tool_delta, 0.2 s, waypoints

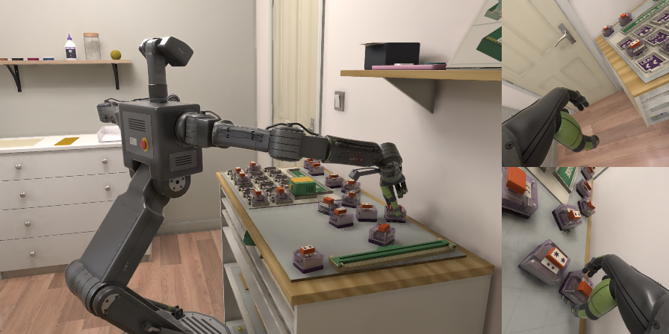R 448 434 1163, 34 94 -6, 16 0 99, 63, tips 15 7 124, 24 86 125, 6 86 125, -10 40 66, -21 39 59. L -270 339 1903, 0 100 0, -92 0 -39, 60, tips 15 -9 125, 24 -84 125, 7 -84 126, -10 -41 66, -21 -39 59. Base. Camera 1339, 0 24 97, 100 1 0

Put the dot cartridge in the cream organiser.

R502499505500501500501t500499500i500500500r500500500l500500499 L499500500500500500499t500500500i500500500m500500500r500500499l500500498 B500499500
